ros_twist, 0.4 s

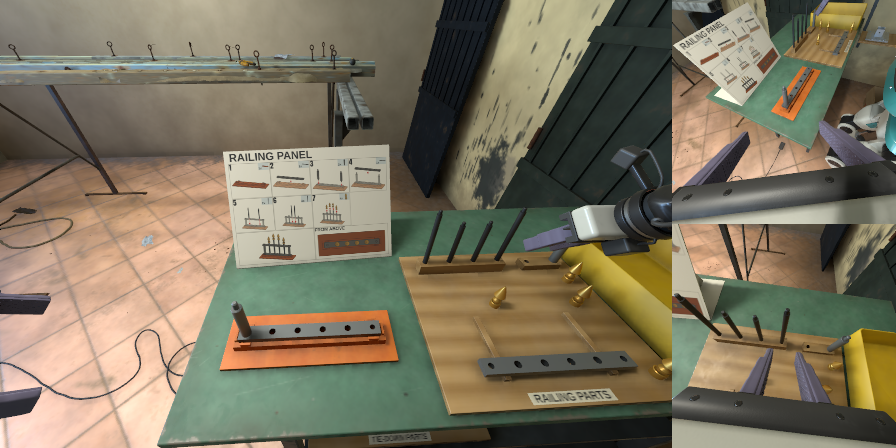R 535 -423 167, 57 2 -82, 2 -100 0, 40. L 303 351 231, 43 -56 -71, -80 -61 0, 128. Base. Camera 156 -1 526, 78 -1 -63, -1 -100 0

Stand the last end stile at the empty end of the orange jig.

right_twist: {linear: {x: 0.078, y: -0.216, z: -0.011}, angular: {x: 0.00, y: -0.02, z: -0.37}}
right_gripper: {position: 0.040}
left_twist: {linear: {x: 0.000, y: 0.000, z: 0.000}, angular: {x: 0.00, y: 0.00, z: 0.00}}
left_gripper: {position: 0.128}
cmd_vel: {linear: {x: 0.000, y: 0.000}, angular: {z: 0.000}}
